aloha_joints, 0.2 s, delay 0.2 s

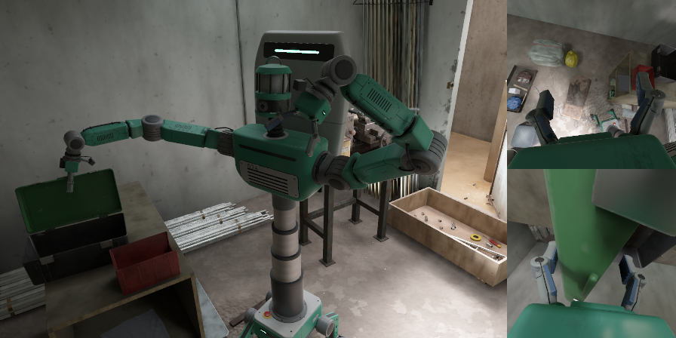R joints 118 61 56 50 -83 -74 12, 580 -760 284, 26 -21 -94, 45 89 -7, 92. L joints 151 59 86 97 110 88 48, 443 342 671, 70 -25 -67, -8 -96 28, 116. Torso joints 404. Base. Camera 1136 853 1007, -67 -61 -43, -65 76 -6
[2.631, 1.026, 1.499, 1.695, 1.917, 1.535, 0.830, 1.00, 2.056, 1.066, 0.985, 0.864, -1.440, -1.290, 0.212, 0.79, 0.404, 0.000, 0.000, 0.000]

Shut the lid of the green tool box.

[2.631, 1.028, 1.499, 1.693, 1.918, 1.536, 0.827, 1.00, 2.082, 0.973, 0.976, 0.948, -1.549, -1.358, 0.360, 0.79, 0.403, 0.000, 0.000, 0.000]
